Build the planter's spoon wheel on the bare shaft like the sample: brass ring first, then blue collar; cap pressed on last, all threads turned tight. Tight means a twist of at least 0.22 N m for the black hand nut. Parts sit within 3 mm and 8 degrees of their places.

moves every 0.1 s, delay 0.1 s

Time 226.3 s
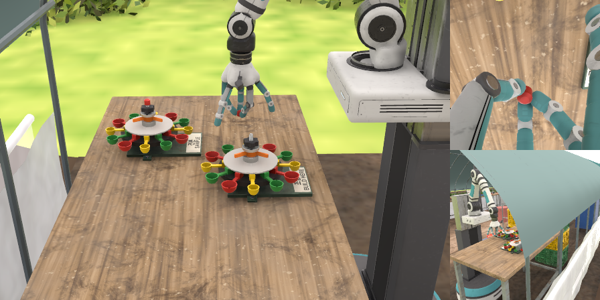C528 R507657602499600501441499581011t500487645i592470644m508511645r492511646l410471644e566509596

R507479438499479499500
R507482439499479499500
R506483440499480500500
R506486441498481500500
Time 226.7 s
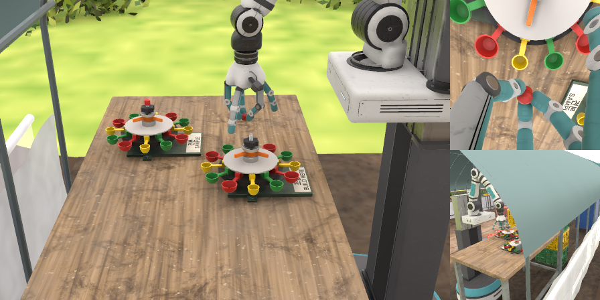C528 R510649576500600501420499560011t500487645i591471645m508511645r492511646l410471644e573507589

R506489445498483500500
R504493459499487499500
R502495474499491499500
R501497487
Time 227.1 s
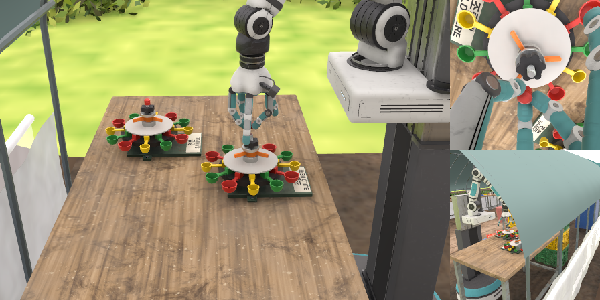C528 R512645555500600501409500541011t500487645i591471645m508511645r492511646l410471644e574507585

hold
hold
hold
hold
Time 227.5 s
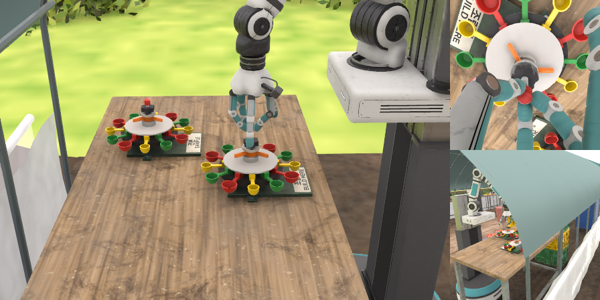C528 R512644553500600500408500539011t500487645i591471645m508511645r492511646l410471644e574507585

hold
R500500502
hold
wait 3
R501501501
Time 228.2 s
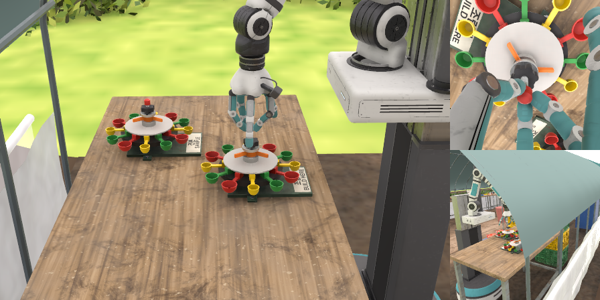C528 R512644553500600500408500539011t500487645i591471645m508511645r492511646l410471644e574507585

R501503501
R501504501
R501504501i498500500m491488492
R501504501
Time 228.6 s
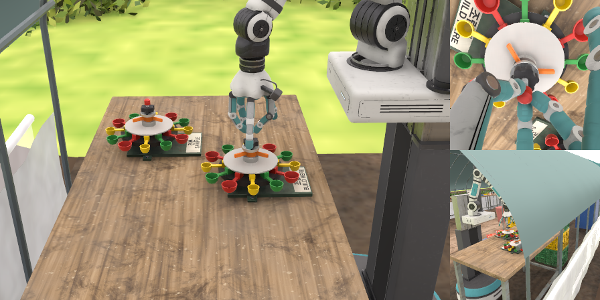C528 R512646553500600500408500539011t500487645i590471645m508511645r492511646l410471644e572507584

R501504501
R501504501
R501503501
hold
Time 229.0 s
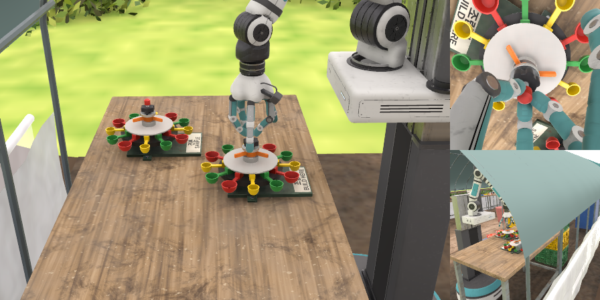C528 R512648553500600500408500539011t500487645i589471645m508512646r491511646l410471644e571508583

R500500501
hold
hold
R501501501t500521485m490486489r512483487
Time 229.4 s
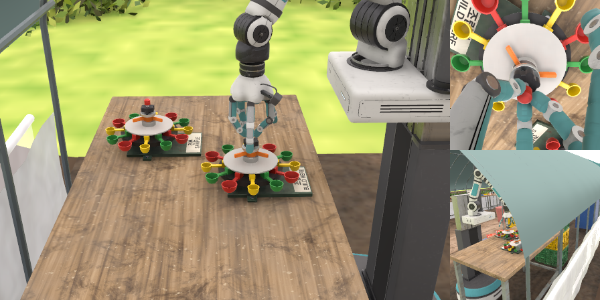C528 R512648553500600500408500539011t500487645i589471645m508511646r491511646l410471644e571508583

R501504501t500522484m489485488r513482486
R501505501m489484488
R501505502r513481485
R501504502
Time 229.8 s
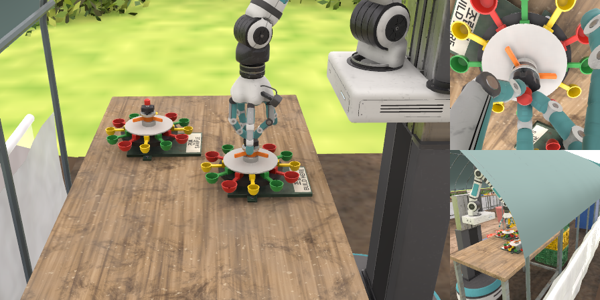C528 R512650553500600500408500539010t500488645i589471645m507511645r492511645l410471644e570508583

Rm490485489
hold
hold
R501502501t500512493m494493495r506490494
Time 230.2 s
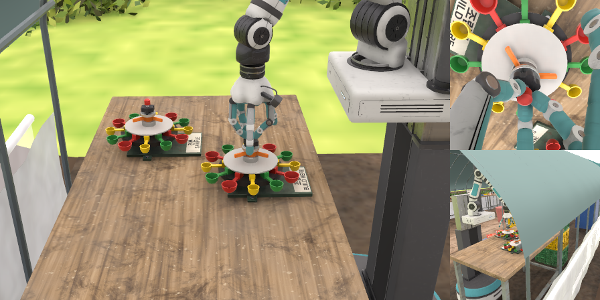C528 R512650553500600500408500539010t500487645i589471645m508510645r492511645l410471644e570508583

Rt500501500m499500500r500499500
R501502501t500499500m500501500r500501500
hold
Rt500500499m501500499r500500499
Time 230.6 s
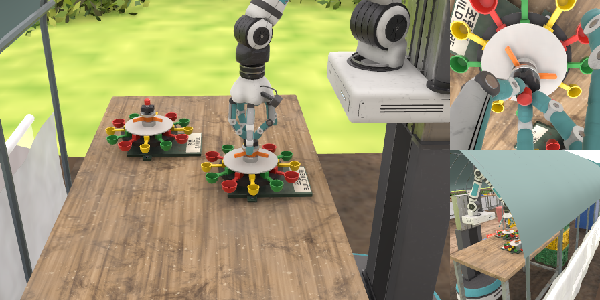C528 R512650553500600500408500539014t500485645i589471645m508512645r491513646l410471644e570508583

R501499502t500499500i502500499m501501500r499501500l498500499
R500494502t500496500m503503500r497503500
R500488501m502504500r497503500
R499485501m502502500r498502500
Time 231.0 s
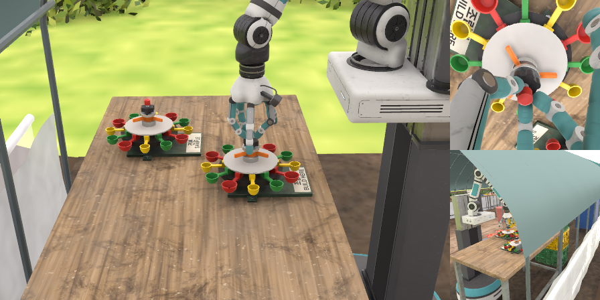C528 R512648553500600500408500539020t500482645i590471644m510514645r489515646l409471644e571508584

R499485501t500498500i509497495m501502500l491497495
Rt500498501i515495492m501502501r499501501l485495491
R500497501t500498501i513496492m501502501
R501499501i513496491r499501501l489496492
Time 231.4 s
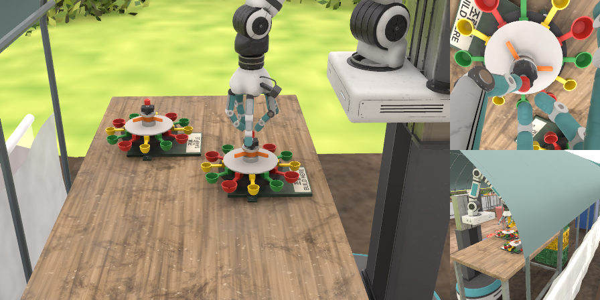C528 R511644553500600500408500539024t500480646i604466637m512516646r488516646l396467637e574507585

Ri505498495m501501501l492497493
Rt500501500i508497493m500500501r501499500l493498494
Rt500504500m498497500r503496500
Rm497496500
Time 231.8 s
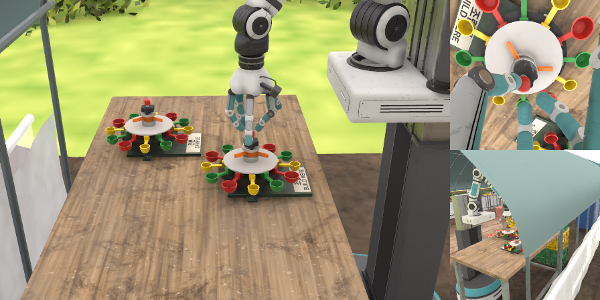C528 R512644553500600500408500539023t500481646i610464632m512517647r489516647l388464630e574507585

Rt500504500m497496500r503496500
Rt500504500m497496500r503496500
Rt500504500m497496500r503496500
Rt500504501m497496500r503496500
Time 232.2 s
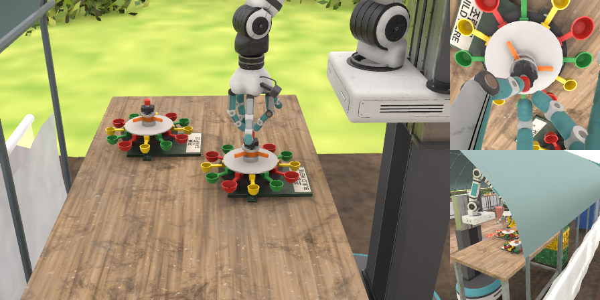C528 R512644553500600500408500539012t500486646i613463629m508512647r492511647l387464629e574507585

Rt500504501m497496500r503495500
Rt500505500m497495500r504495500
Rt500506499m496495499r505494501
R500502501t500506499m495494501r505495501
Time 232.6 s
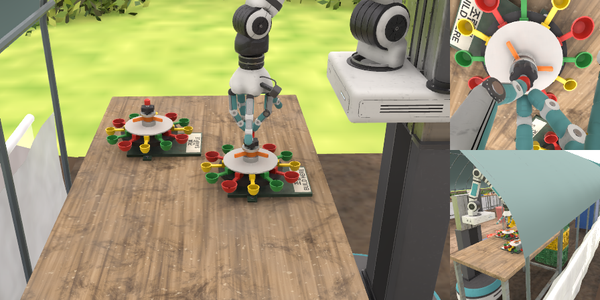C528 R512644553500600500408500539002t500492647i613463629m507508648r494506649l387464629e574507585

R500504501t500504498m495495498r505495497l501500501
R501506501t500512493i498501502m490490491r511488492l504501504
R501507501t500511493i496502504m491492491r510489493l506502505
R500510502t500506497m494496495r507493496
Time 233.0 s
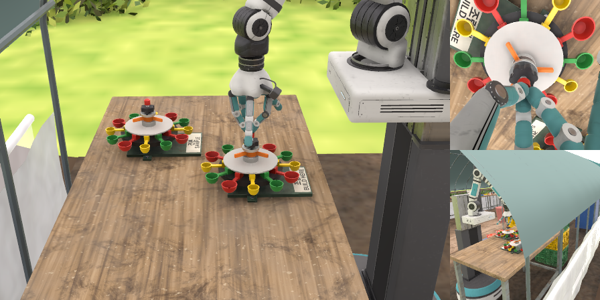C528 R512645553500600500408500539000t500494646i611464631m506505647r494505650l390465632e573507584

R500512502i497501502l502501502
R500514501l502500501
R500515501l501500501
R499516502
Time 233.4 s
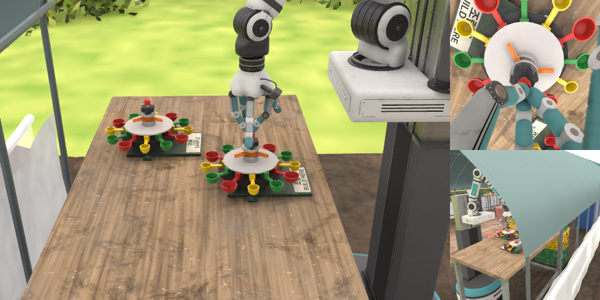C528 R512645553500600499408500539000t500494646i605466636m506505647r494505650l394466635e572507584

hold
hold
R499497501t500501499i505498496m497499498r505496497
R499493502t500484502i506498495m507514502r494511501l497499497
R501487502t500464503i506498495m516526501r482528499l495498495
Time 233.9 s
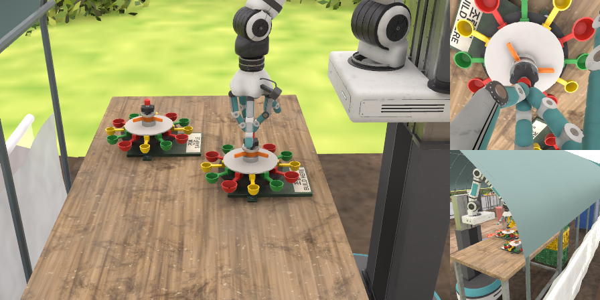C528 R511644553500600500408500539000t500493646i606466636m507505647r494505650l394465635e574507585

R504480503t500461502i506498494m518529501r480531498l494498494
R506470503t500478498i504499496m513519498r484523497
R507465504t500489497m510514498r489514497
R507463504500499500500i504499496
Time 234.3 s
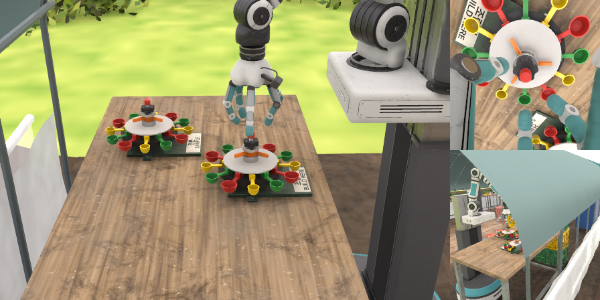C528 R513635554500600500408500539067t500456647i609465632m523532647r476533648l388463629e583505590

R506465504i504499496r497504499
R505472503500499500500
R504481503
R502490502
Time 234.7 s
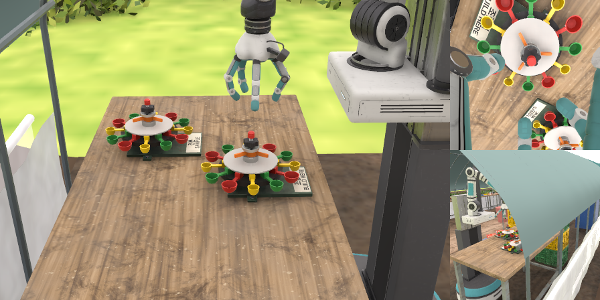C528 R515622555500600499407500537079t500452646i610465632m528539647r472538647l387463629e592504594

hold
hold
hold
hold
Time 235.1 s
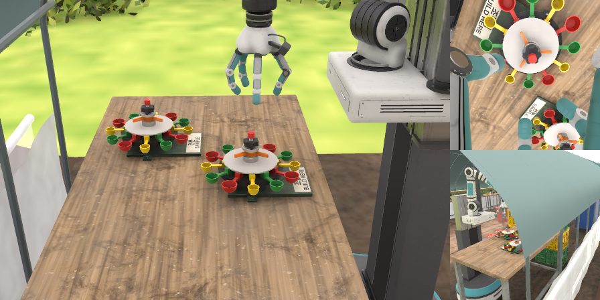C528 R515620555500600500407500537079t500452646i610465632m528539647r472538647l387463629e593504594

hold
hold
hold
hold
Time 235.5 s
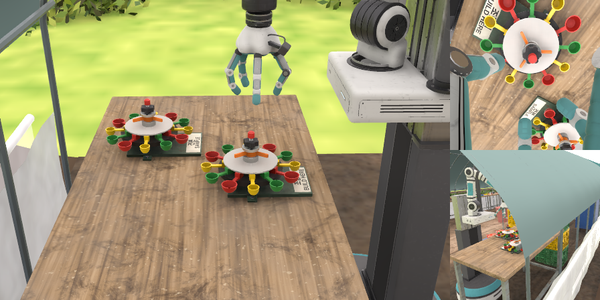C528 R515620555500600500407500537079t500452646i610465632m528539647r472538647l387463629e593504594

hold
hold
hold
hold
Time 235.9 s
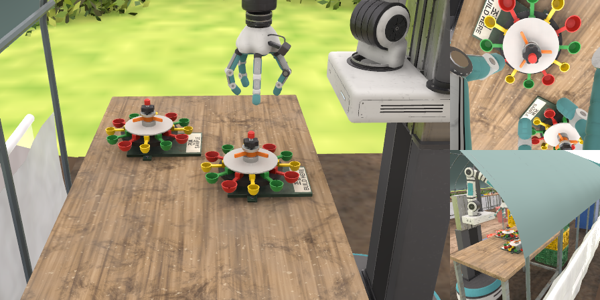C528 R515620555500600500407500537079t500452646i610465632m528539647r472538647l387463629e593504594

done
